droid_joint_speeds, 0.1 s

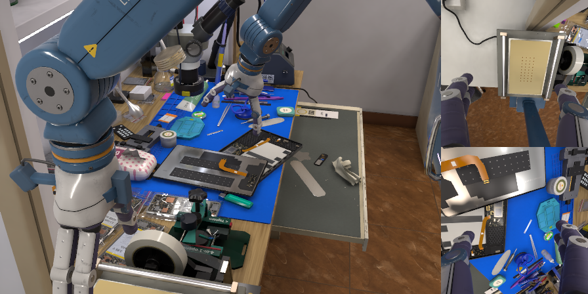R joints 137 46 106 -95 -28 67, 538 -457 861, 30 -18 -94, 90 -27 34, 126, tips 0 -75 146, 12 74 147, -12 74 147. L joints 148 0 100 0 -47 90, 546 225 1013, 0 0 -100, 0 -100 0, 126, tips 0 75 145, 12 -74 147, -12 -74 147. Torso joints 725. Camera 329 581 1413, 19 -83 -52, -97 -22 0

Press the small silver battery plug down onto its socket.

[-0.16, -0.11, -0.08, 0.17, 0.20, 0.30, 0.00, 0.000, 0.000, 0.000, 0.000, 0.000, 0.000, 0.000, 0.000, 0.000, -0.01, 0.00, -0.01, 0.00, 0.00, 0.00, 0.00, 0.000, 0.000, 0.000, 0.000, 0.000, 0.000, 0.000, 0.000, 0.000, 0.000]
